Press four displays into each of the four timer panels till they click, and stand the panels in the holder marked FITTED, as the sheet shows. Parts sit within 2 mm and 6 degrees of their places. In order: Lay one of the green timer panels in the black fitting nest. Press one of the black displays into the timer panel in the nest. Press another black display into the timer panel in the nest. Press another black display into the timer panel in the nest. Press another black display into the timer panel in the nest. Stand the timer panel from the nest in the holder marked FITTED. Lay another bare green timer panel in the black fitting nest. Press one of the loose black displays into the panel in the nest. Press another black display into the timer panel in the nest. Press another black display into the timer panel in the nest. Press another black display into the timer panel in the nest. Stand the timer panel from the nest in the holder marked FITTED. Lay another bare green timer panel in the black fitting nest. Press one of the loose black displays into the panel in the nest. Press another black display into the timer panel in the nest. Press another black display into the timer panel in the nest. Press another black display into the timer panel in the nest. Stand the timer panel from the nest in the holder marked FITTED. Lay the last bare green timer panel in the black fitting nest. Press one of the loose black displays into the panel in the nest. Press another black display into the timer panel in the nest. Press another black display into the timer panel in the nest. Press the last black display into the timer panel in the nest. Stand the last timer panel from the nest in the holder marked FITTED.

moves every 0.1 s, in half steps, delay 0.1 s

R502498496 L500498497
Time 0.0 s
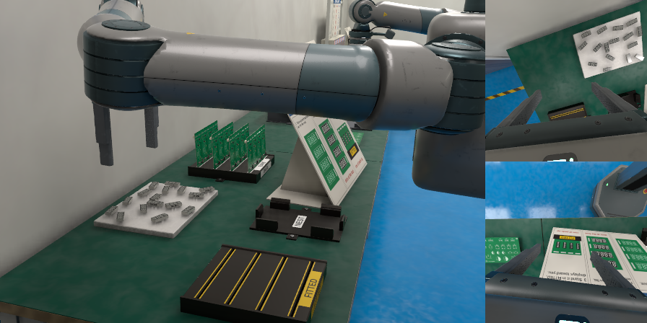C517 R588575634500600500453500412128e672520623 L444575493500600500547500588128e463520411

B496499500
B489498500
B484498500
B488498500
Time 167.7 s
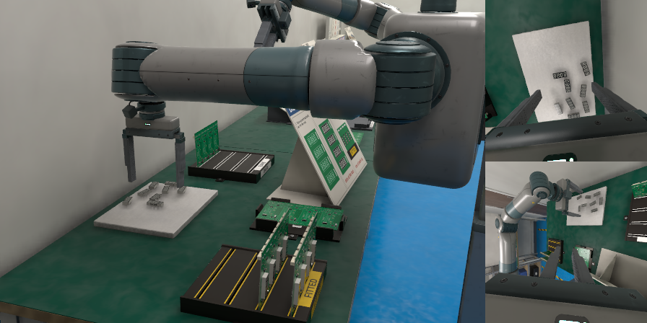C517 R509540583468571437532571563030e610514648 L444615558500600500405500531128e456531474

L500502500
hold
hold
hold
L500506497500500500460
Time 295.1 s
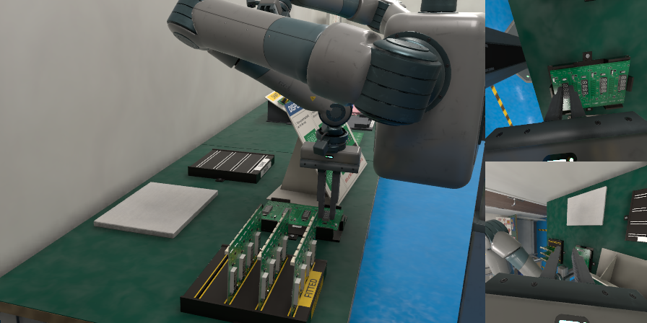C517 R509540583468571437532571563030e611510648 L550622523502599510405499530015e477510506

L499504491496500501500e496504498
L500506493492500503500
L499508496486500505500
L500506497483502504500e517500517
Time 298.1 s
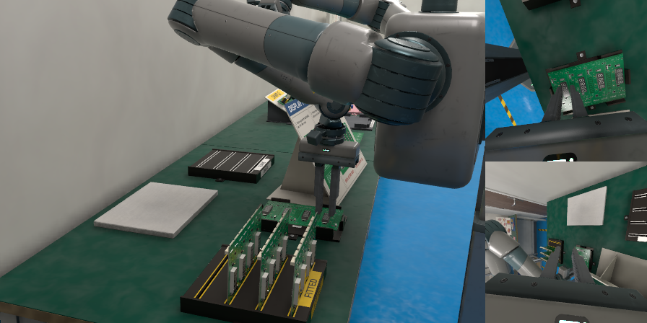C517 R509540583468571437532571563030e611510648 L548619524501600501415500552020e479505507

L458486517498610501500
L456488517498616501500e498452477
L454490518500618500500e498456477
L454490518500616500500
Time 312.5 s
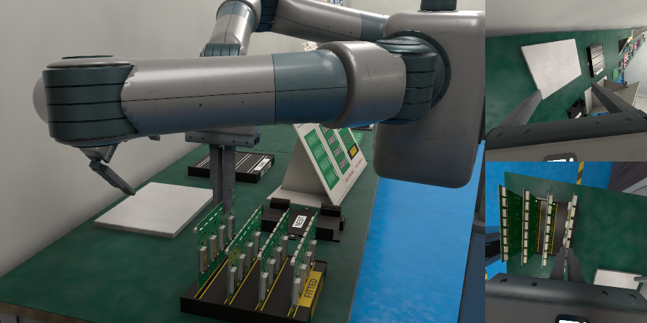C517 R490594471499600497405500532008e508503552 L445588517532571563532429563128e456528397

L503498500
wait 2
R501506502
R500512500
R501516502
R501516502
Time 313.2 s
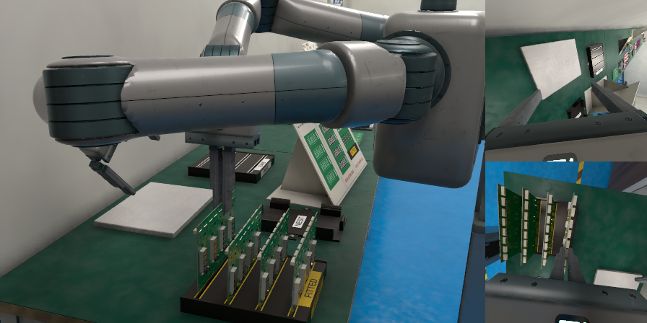C517 R490596471499600498405500532008e508504552 L445588517532571563532429563128e456528397

R502514503
R505510504
R506510501503500500500
R505510497
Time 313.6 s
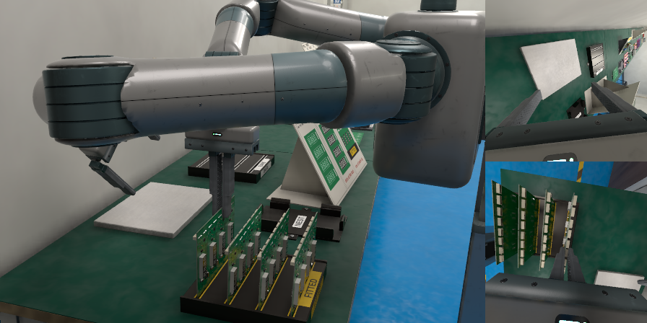C517 R490598471499600498405500532008e508505552 L445588517532571563532429563128e456528397

R507510495504500499500
R508510494504500499500
R508512497
R506512498
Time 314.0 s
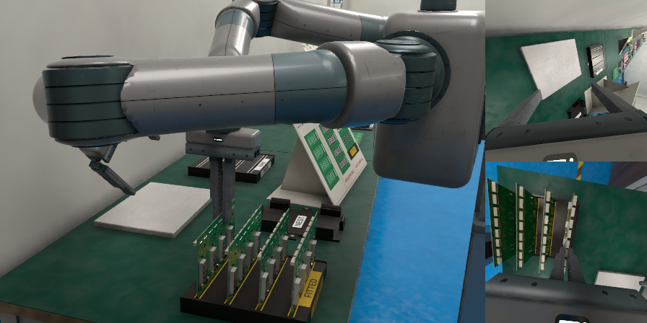C517 R490601471498600501405498532008e508506549 L445588517532571563532429563128e456528397

hold
R506506501
hold
hold
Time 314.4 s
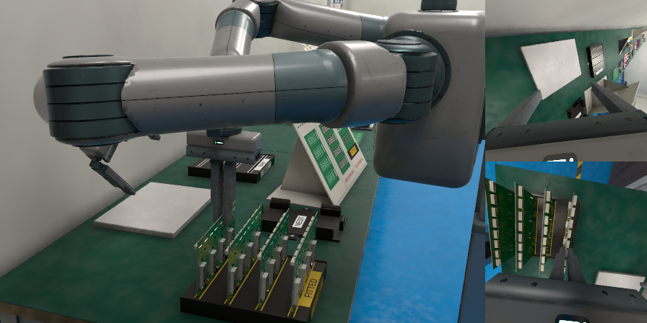C517 R490601470498600501405498532008e507506549 L445588517532571563532429563128e456528397

R506506501499500498522
hold
R504504499
hold
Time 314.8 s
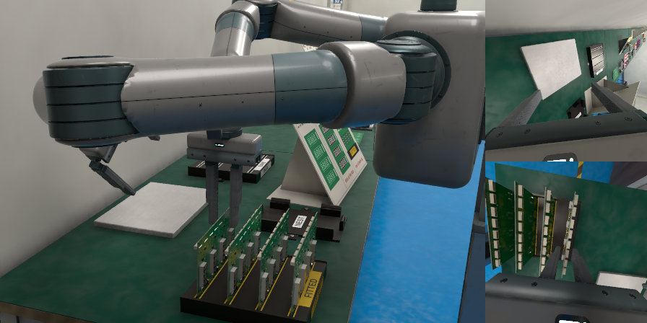C517 R491602470499600500405499532030e507507549 L445588517532571563532429563128e456528397

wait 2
R503472500
R501444502e510466503
R503418508
R505406518
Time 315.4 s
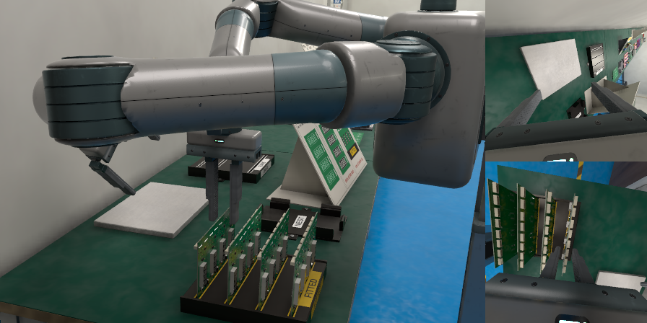C517 R491597470499600500405499532030e509502550 L445588517532571563532429563128e456528397

R509402547
R511406581
R514424613
R515444629
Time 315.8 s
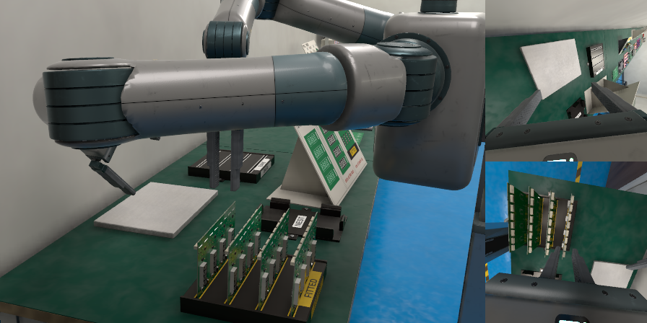C517 R492582479498600500405498532030e513493562 L445588517532571563532429563128e456528397

R515464622
R512474604
R513484577
R509488555
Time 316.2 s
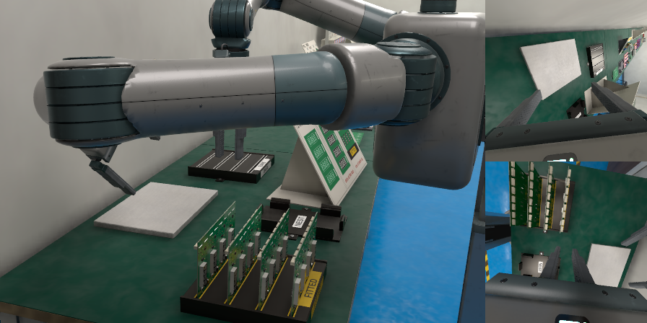C517 R494575500498600500405499532030e519490579 L445588518532571563532429563128e456528397

R508494531
hold
hold
hold
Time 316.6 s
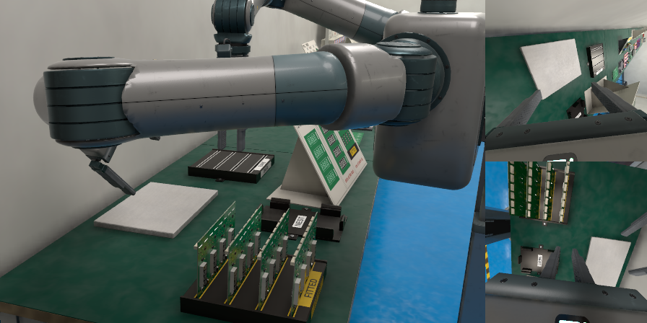C517 R494574503499600500405499532030e521490582 L445588517532571563532429563128e456528397

hold
hold
hold
hold
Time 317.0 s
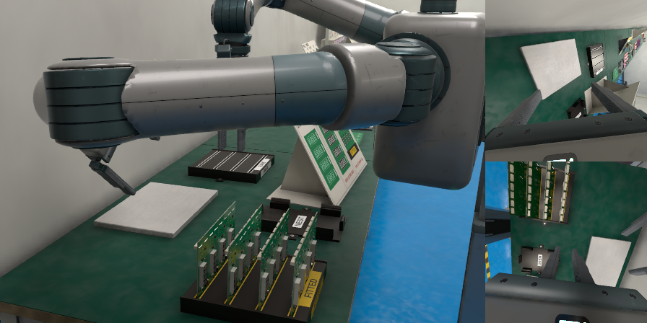C517 R494575503499600500405499532030e521490582 L445588517532571563532429563128e456528397

hold
hold
hold
hold
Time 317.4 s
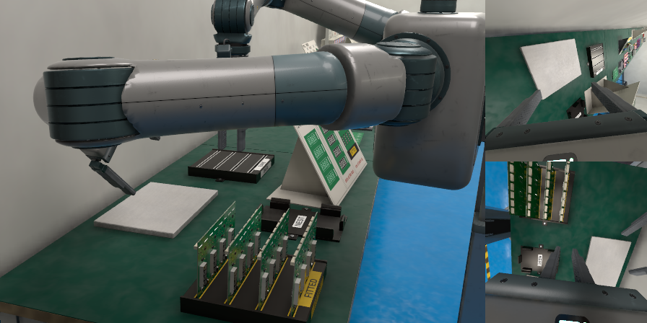C517 R494575503499600500405499532030e521490582 L445588517532571563532429563128e456528397

done
